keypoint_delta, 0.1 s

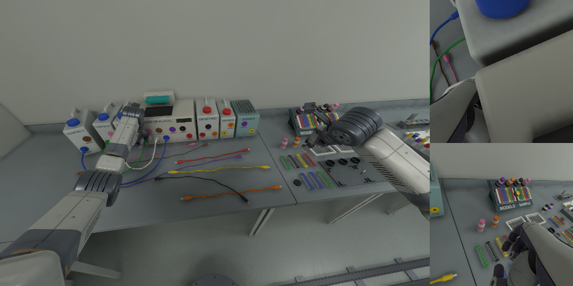R 342 384 396, -22 96 19, 67 0 74, 13, tips 17 27 106, 17 67 108, 7 44 74, -10 40 66, -21 39 60. L -378 543 590, 35 88 33, 89 -42 18, 0, tips 15 -38 105, 18 -61 108, 6 -46 63, -10 -43 55, -22 -42 51. Base. Head 0 43. Camera 581, 0 68 73, 100 0 0

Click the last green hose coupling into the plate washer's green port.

R500500500496499496502499503t500500500i500500500m500500500r500500500l499500500 L500500500504498501496502499t506477482i506528479m500500500r500500500l501501501
